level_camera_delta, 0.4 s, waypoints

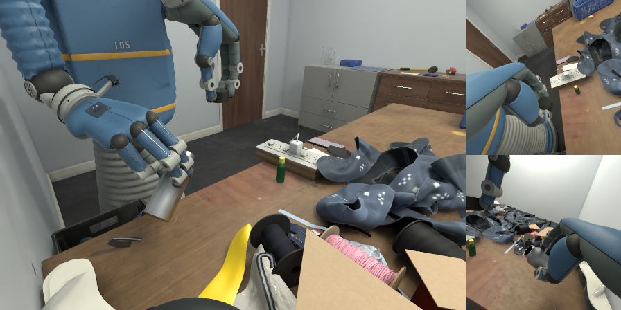R -134 268 451, 51 86 2, 66 -38 -65, 49, tips 26 32 198, 42 108 199, 10 106 199, -19 69 90. L -36 125 631, 0 100 0, -50 0 -86, 40, tips 26 -39 198, 42 -105 200, 11 -105 200, -18 -69 90. Camera 429, 0 45 89, 100 1 0

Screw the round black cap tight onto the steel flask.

R516497533515528477485t502533493i498483495m499485495r500500500 L501494503500498500485t501477495i498512497m500511496r500499500
